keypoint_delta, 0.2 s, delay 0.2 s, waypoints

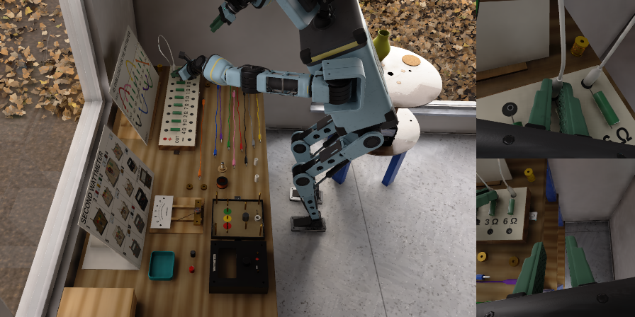R -64 1239 1969, -66 74 -14, -20 1 98, 24. L -237 1368 1771, -70 57 42, 51 -1 86, 10. Base. Camera 1420, 3 74 67, 100 -4 0

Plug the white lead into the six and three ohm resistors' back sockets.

R500500500 L500499501504502507495502490 B500500500
